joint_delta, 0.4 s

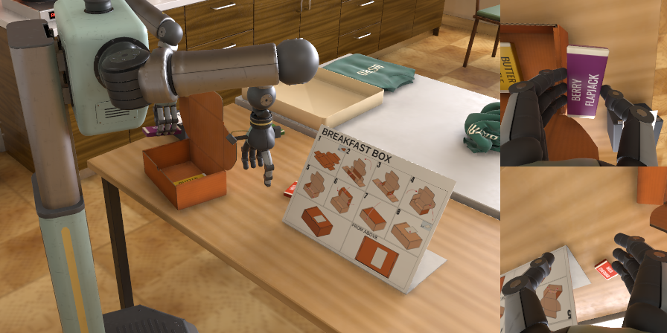R joints 100 27 -115 117 -68 -1 88, 426 -107 148, -1 0 -100, 0 100 0, 86, tips 0 -53 145, 23 51 146, 0 50 146, -23 51 146. L joints 91 75 -117 144 -76 -13 73, 245 303 129, -13 -3 -99, -11 99 -2, 45, tips 0 33 145, 23 -30 146, 0 -30 146, -23 -31 147. Torso joints 792. Base. Camera -129 -1431 1011, 32 80 -51, 93 -37 0

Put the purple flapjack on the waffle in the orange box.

R501449502403503535505500t500500500i500500500m500501500r500500500 L301400725499423491639486t500487498i500508498m500507499r500507499 B500500500
